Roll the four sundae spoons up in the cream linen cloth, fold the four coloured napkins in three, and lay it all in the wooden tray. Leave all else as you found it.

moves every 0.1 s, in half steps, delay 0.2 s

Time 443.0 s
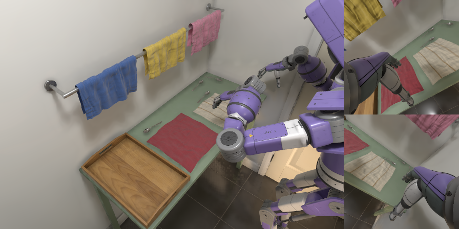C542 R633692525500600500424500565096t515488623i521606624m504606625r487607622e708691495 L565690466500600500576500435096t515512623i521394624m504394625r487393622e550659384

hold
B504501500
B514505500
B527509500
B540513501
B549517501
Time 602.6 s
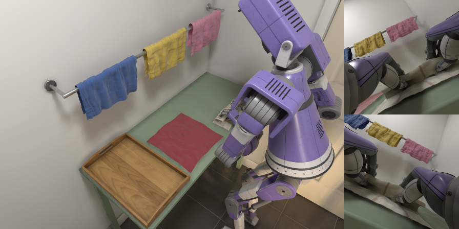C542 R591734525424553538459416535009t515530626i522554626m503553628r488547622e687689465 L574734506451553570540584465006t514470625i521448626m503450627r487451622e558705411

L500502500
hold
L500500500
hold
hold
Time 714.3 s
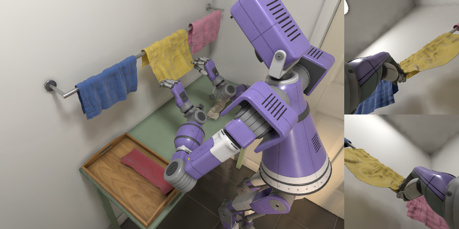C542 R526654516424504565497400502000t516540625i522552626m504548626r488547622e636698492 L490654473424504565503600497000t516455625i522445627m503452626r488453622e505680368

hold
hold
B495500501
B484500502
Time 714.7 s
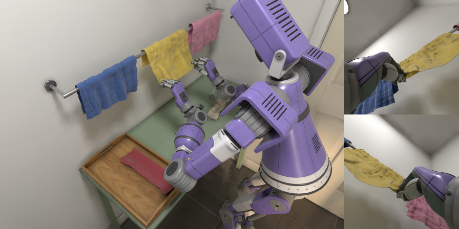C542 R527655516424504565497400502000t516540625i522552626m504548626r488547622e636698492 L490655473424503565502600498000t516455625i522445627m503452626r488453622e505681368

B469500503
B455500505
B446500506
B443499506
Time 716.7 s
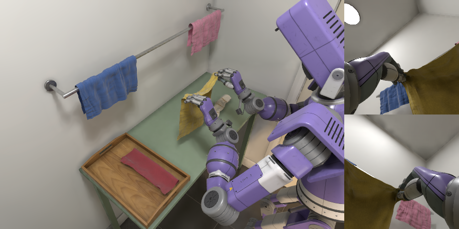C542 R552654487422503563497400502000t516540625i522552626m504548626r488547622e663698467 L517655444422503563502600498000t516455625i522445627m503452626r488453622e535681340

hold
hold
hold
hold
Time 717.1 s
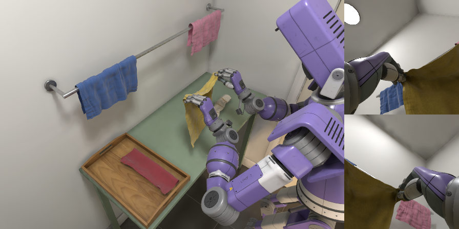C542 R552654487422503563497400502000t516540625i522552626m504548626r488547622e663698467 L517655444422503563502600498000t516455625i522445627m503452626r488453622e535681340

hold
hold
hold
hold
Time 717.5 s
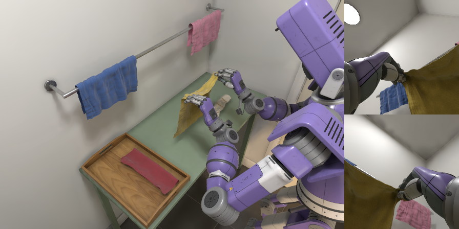C542 R552654487422503563497400502000t516540625i522552626m504548626r488547622e663698467 L517655444422503563502600498000t516455625i522445627m503452626r488453622e535681340

hold
hold
hold
hold
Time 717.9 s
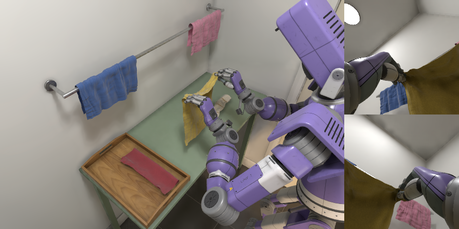C542 R552654487422503563497400502000t516540625i522552626m504548626r488547622e663698467 L517655444422503563502600498000t516455625i522445627m503452626r488453622e535681340

hold
hold
hold
hold
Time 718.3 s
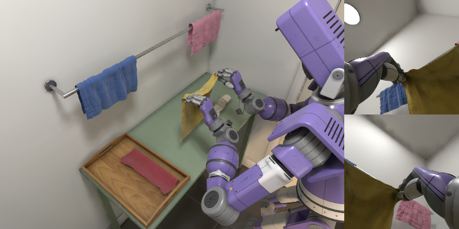C542 R552654487422503563497400502000t516540625i522552626m504548626r488547622e663698467 L517655444422503563502600498000t516455625i522445627m503452626r488453622e535681340

hold
hold
hold
hold
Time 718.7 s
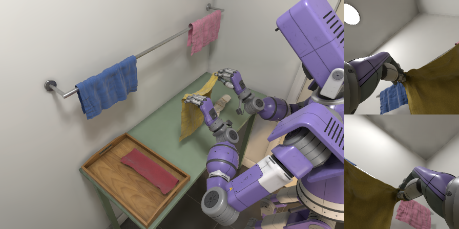C542 R552654487422503563497400502000t516540625i522552626m504548626r488547622e663698467 L517655444422503563502600498000t516455625i522445627m503452626r488453622e535681340

hold
hold
hold
hold
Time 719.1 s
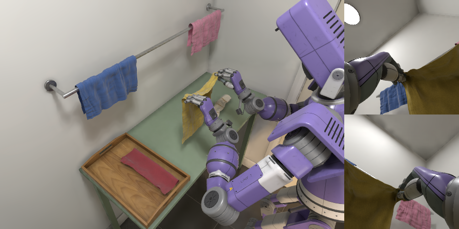C542 R552654487422503563497400502000t516540625i522552626m504548626r488547622e663698467 L517655444422503563502600498000t516455625i522445627m503452626r488453622e535681340

hold
hold
hold
hold
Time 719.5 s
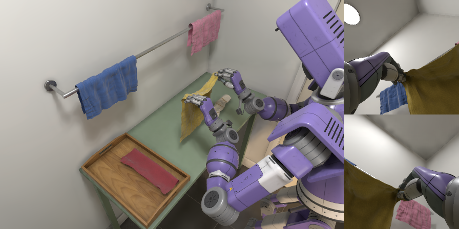C542 R552654487422503563497400502000t516540625i522552626m504548626r488547622e663698467 L517655444422503563502600498000t516455625i522445627m503452626r488453622e535681340

hold
hold
hold
hold
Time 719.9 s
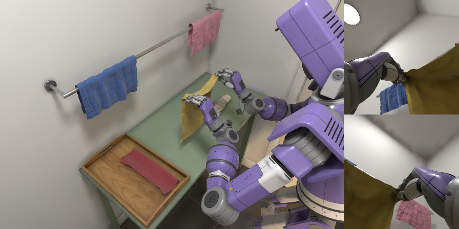C542 R552654487422503563497400502000t516540625i522552626m504548626r488547622e663698467 L517655444422503563502600498000t516455625i522445627m503452626r488453622e535681340

hold
hold
hold
hold
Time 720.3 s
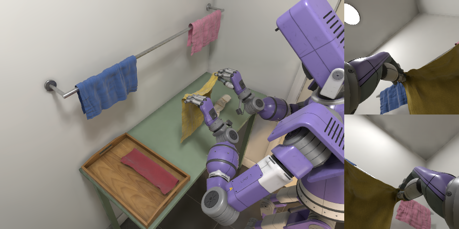C542 R552654487422503563497400502000t516540625i522552626m504548626r488547622e663698467 L517655444422503563502600498000t516455625i522445627m503452626r488453622e535681340

hold
B501499503
B503497511
B505494521
B507491532
B509488541
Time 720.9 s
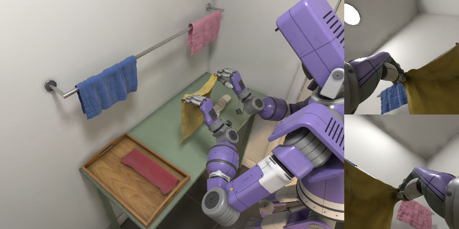C542 R551654487422503562497400502000t516540625i522552626m504548626r488547622e661698468 L516654443422503562502600498000t516455625i522445627m503452626r488453622e536681339

B512486551
B513484558
B515483564
B517481571
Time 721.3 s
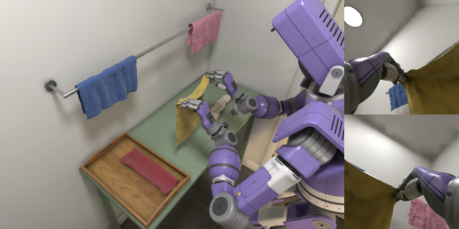C542 R540654483415503552497400502000t516540625i522552626m504548626r488547622e651698477 L510654435415503552503600498000t516455625i522445627m503452626r488453622e542680334

B517480573
B518479576
B519479580
B518479579
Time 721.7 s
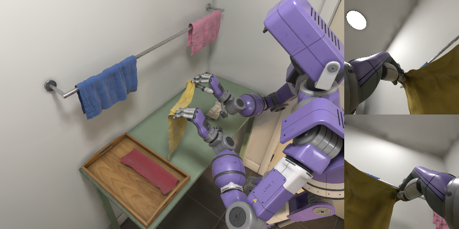C542 R521655473406503534497400501000t516540625i522551626m504548626r488547622e632698490 L502655420406503534503600499000t516455625i522445627m503452626r488453622e554680327

B518479579
B518480576
B517481572
B516481569
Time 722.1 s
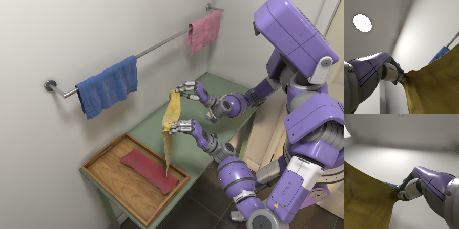C542 R503654455401503510497400501000t516540625i522551626m504548626r488547622e606698499 L497655400401503510503600499000t516455625i522445627m503452626r488453622e570680323

B514482563
B513485555
B511487548
B509489539
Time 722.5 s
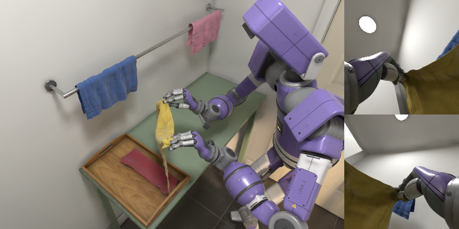C542 R491655438401503489497400500000t515540625i522551626m504548626r488547622e583698502 L497655382401503489503600500000t516455625i522445627m503452626r488453622e584680322

B506492529
B504495518
B502498509
hold
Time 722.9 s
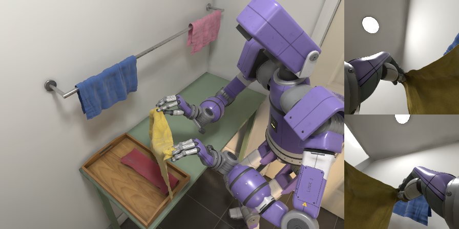C542 R485655427403504477497400499000t515540625i522551626m504548626r488547622e569698501 L498655372403503477503600500000t516455625i522445627m503452626r488453622e592680323

hold
hold
hold
hold
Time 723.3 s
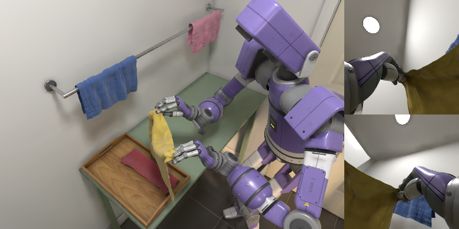C542 R485654425403503476497400499000t515540625i522551626m504548626r488547622e567698501 L499655371403503476503600501000t516455625i522445627m503452626r488453622e593681323

hold
hold
hold
hold
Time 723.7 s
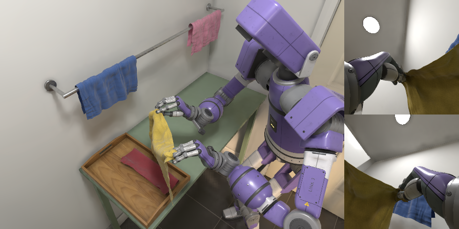C542 R485654425403503476497400499000t515540625i522551626m504548626r488547622e567698501 L499655371403503476503600501000t516455625i522445627m503452626r488453622e593681323

hold
hold
hold
hold
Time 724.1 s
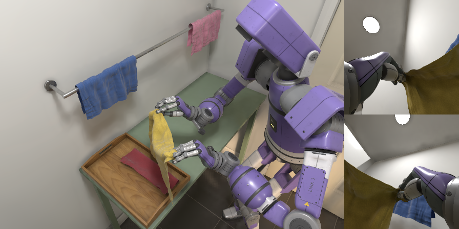C542 R485654425403503476497400499000t515540625i522551626m504548626r488547622e567698501 L499655371403503476503600501000t516455625i522445627m503452626r488453622e593681323

hold
hold
R495500503502498498500 L501500504502498498500
R490498508503498493500 L500500510503496493500
R479498515504496489500 L500498520506494489500
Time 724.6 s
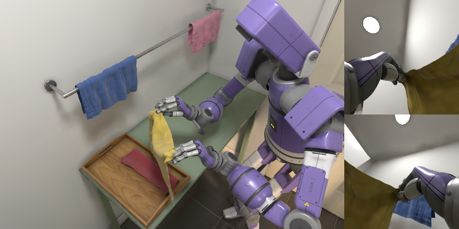C542 R485655425403504475496400499000t515540625i522551626m504548626r488547622e567698501 L499655371403504475504600501000t516455625i522445627m503452626r488453622e593681323

R470498521507494484500 L502498528509492486500
R462496525508492480500 L503496534513490483500
R461498527509490477500 L502496538512488479500
R458498525509490477500 L501496541512488479500
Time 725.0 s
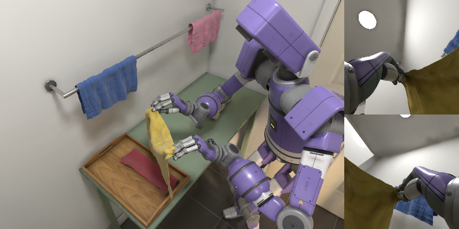C542 R480654429405514472487401495000t515540625i522551626m504548626r488547622e565695505 L499655375405514471512599506000t516455625i522445627m503452626r488453622e591684327

R460496523509490477500 L501496541512488479500e457524565
R460496523509490476500 L501496543514488479500e454520569
R460498523509490476500 L499498543512488479500
R460498521509492477500 L499498543512488479500
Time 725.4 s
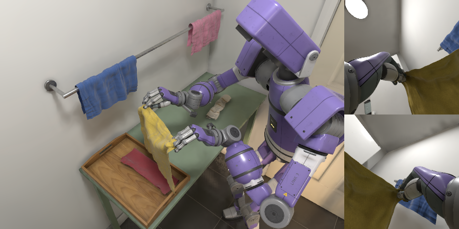C542 R471654434411532467471405487000t515540625i522551626m504548626r488547622e558686514 L500654384412531465527595517000t516455625i522444627m503452626r488453622e583690340

R460498521509492477500 L500496545512488479500
R461498519509490476500 L498496546512488479500
R461496517509490477500 L498496546512490479500
R463496516508492480500 L497498544512490481500e466490577
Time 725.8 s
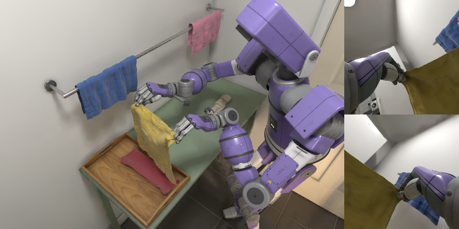C542 R463655438420549464457413478000t515540625i522552626m504548626r488547622e550672523 L500654393422548461539587529000t516455625i522444627m503452625r488453622e574694358

R468498515506492480500 L498498537511490483500e469486566
R478498511505494485500 L498498527507492486500e473484545
R489498505504496491500 L500498516504496491500e480486521
R496498501 L500498508e490492508
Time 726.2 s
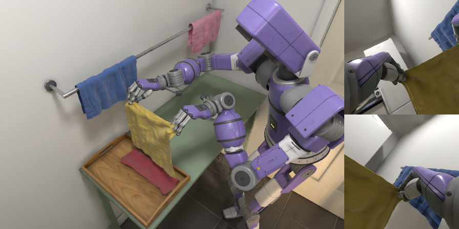C542 R455655442431562463446421470000t515540625i522552626m504548626r488547622e545659527 L500655402432562460548579539000t516455625i522444627m503452625r488453622e567692375

R498500500 L500500502502500500500e498498500
hold
hold
hold
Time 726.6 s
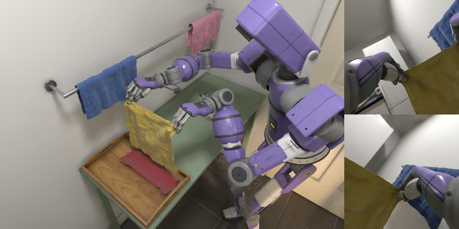C542 R455654442433564463444423468000t515540625i522552626m504549626r488547622e544655528 L500655404434564460550576541000t516455625i522444627m503452625r488453622e564690378

hold
hold
hold
hold
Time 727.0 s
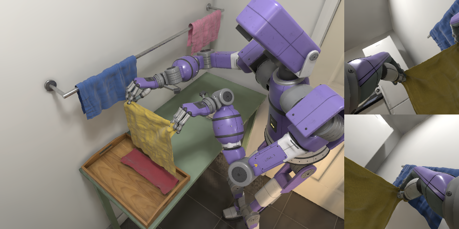C542 R455655442433564463444423469000t515540625i522552626m504549626r488547622e544655528 L500655404434564460550576541000t516455625i522444627m503452625r488453622e564690378

hold
hold
hold
hold
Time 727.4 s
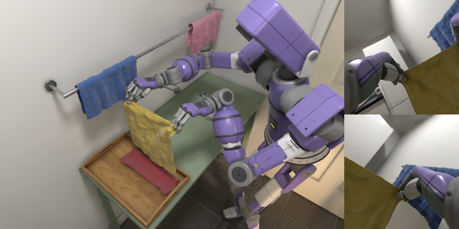C542 R455655442433564463444423469000t515540625i522552626m504549626r488547622e544655528 L500655404434564460550576541000t516455625i522444627m503452625r488453622e564690378

hold
hold
hold
hold
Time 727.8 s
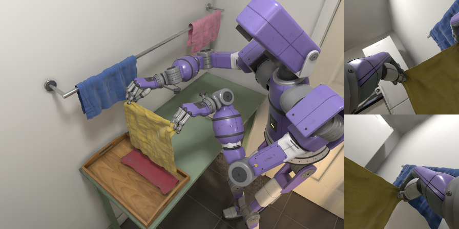C542 R455655442433564463444423469000t515540625i522552626m504549626r488547622e544656528 L500655404434564460550576541000t516455625i522444627m503452625r488453622e564690378

hold
hold
hold
hold
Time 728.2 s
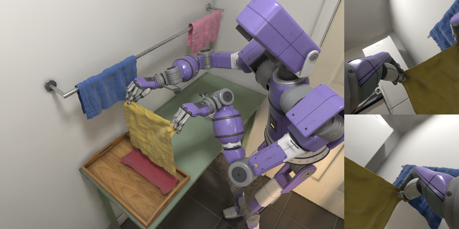C542 R455655442433564463444423469000t515540625i522552626m504549626r488547622e544656528 L500655404434564460550577541000t516455625i522444627m503452625r488453622e564690378

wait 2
R500502500 L500502500
R500504500502500498500 L500504500e492494492
R500508500501500496500 L500510500502500498500e494496491
R500512500501500496500 L500512500503500495500
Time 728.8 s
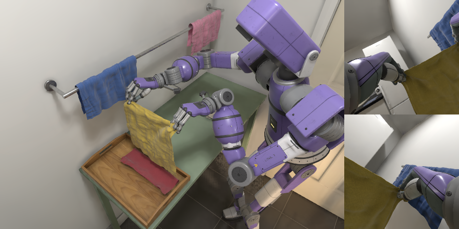C542 R455655442433564463444423469000t515540625i522552626m504549626r488547622e544656528 L500655404434564460550576541000t516455625i522444627m503452625r488453622e564690378

R500518500503500495500 L500518500505500495500
R500524502505500493500 L500522500505500493500
R500526500504500491500 L500526500507500492500
R500528500504500491500 L500530500507500492500
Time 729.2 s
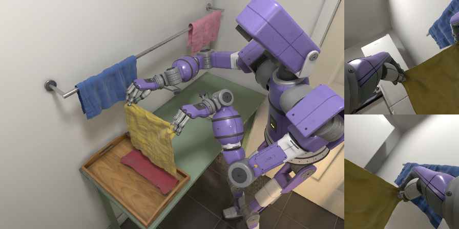C542 R455657442435567464442426467000t515540625i522552626m504549626r488547622e543655528 L500658404436567462552574542000t516455625i522444627m503452625r488453622e564690377

R500530500507500492500 L500532500507500492500
R498530498507500492500 L498530498507500492500
R492524492505500493500 L492524492505500493500
R486520483503498493500 L486518485503500495500e501500485
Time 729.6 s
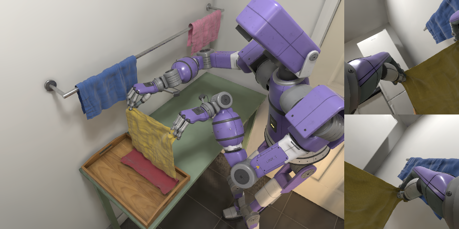C542 R455664442439572466437431465000t515540625i522552626m504549626r488547622e543655528 L500664404440572465556569545000t516455625i522444627m503452625r488453622e567693378

R483516479503498493500 L483516479503500495500
R481514480503498495500 L481514478505498495500
R481514480503500495500e477494478 L481514478505498495500
R481514480503500493500e477494478 L481514480503500495500
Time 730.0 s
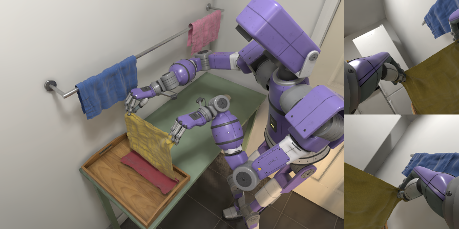C542 R452669440444576468434435462000t515540625i522552626m504549626r488547622e540656525 L498669401443575467559565547000t516455625i522444627m503452625r488453622e569693375

R481514478503498493500e478496476 L481516480503500493500
R483518477505498493500 L483518479505500493500
R484518481505498495500 L483518479505500495500
R484518481503498495500 L484520481505498495500
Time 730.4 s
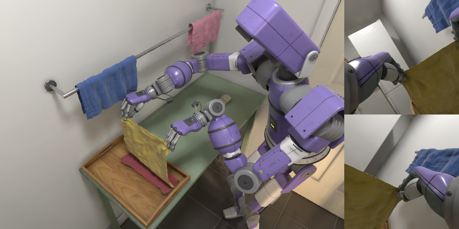C542 R448672435447579469431439460000t515540625i522552626m504549626r488547622e535655520 L494672397447579469561561550000t516454625i522444627m503452625r488453622e569694373

R484518481503498493500 L484518481505498495500
R484520483505498493500 L484518483503500495500e496494480
R484522483505498493500 L486520483503500493500e495492477
R484522483503498493500 L486522481505500493500
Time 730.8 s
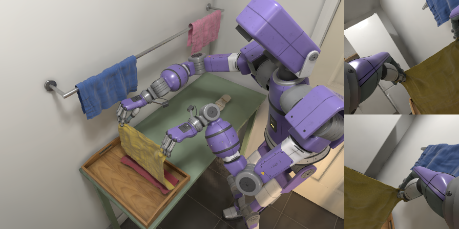C542 R445676431452582470429443458000t515540625i522552626m504549626r488547622e531655515 L490676392451582471563557553000t516454625i522444627m503452625r488453622e570694372

R486522483503498493500 L484522483505500493500
R486522485503498495500 L486524485505498495500
R488520484503498495500 L489522486503498495500
R489520488503498495500 L489520486503500495500
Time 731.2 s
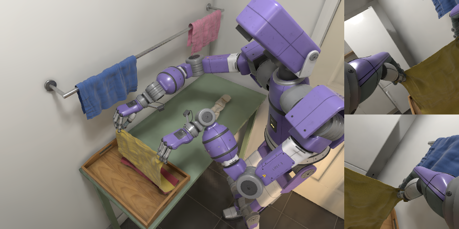C542 R442681427456586472427448455000t515541625i522552626m504549626r488547622e528654510 L487681389455585474566552554000t516454625i522444627m503452625r488453622e569693368

R492516490503498495500 L492516490503500495500
R492512493 L494514491
R497508495502498498500 L495508497
R498508498 L498504498
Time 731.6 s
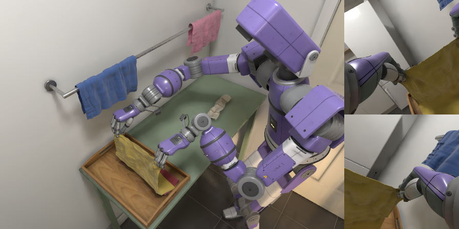C542 R439685425460588473426452453000t515541625i522552626m504549626r488547622e526654505 L485686386458588475568548556000t516454625i522444627m503452625r488453622e570693367

L498502500502500500500
hold
L500500500
hold
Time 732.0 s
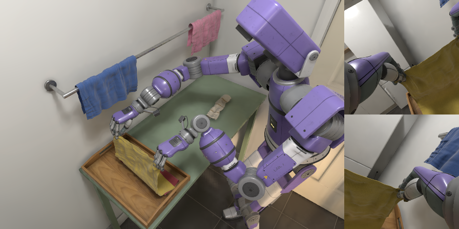C542 R439687424461588474426453452000t515541625i522552626m504549627r488547622e525653504 L484687385459588476568547556000t516454625i522444627m503452625r488453622e570694367

R500500500
hold
hold
hold
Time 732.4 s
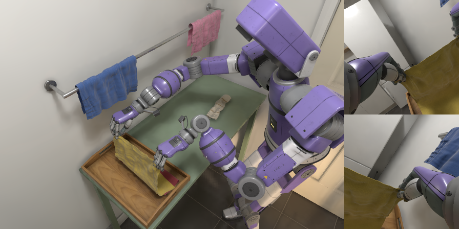C542 R439687424461588474426453452000t515541625i522552626m504549627r488547622e525653504 L484687385459588476568547557000t516454625i522444627m503452625r488453622e570694367

hold
hold
R502502500 L500502500500500498500
R502506502 L502506502
R503512503502500498500 L503512503502500498500
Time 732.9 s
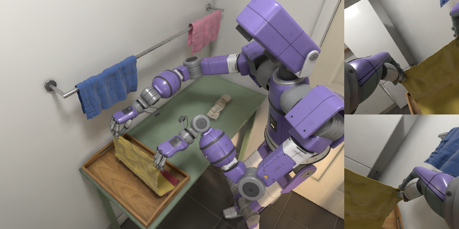C542 R439687424461588474426453452000t515541625i522552626m504549627r488547622e525653504 L484687385459588476568547557000t516454625i522444627m503452625r488453622e570694367

R504518507503498495500 L506518507503500495500
R506522509505498493500 L506522509503498495500
R509522512505498493500 L509524512503498493500
R514522515505498493500 L514524515505500493500
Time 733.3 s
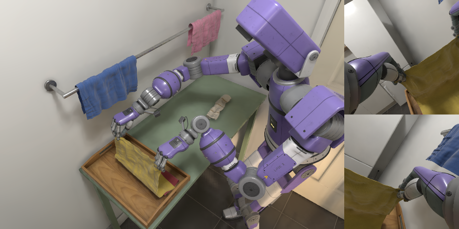C542 R439690425463590475425456451000t515541625i522552626m504549627r488547622e525654505 L485690386462589477569544557000t516454625i522444627m503452625r488453622e571694368

R514522517503498493500 L516520517505500493500
R516522519505496493500 L517520521505500493500e504504507
R517520521505496493500 L515520521505500493500
R517520521505498493500 L516520519505498493500
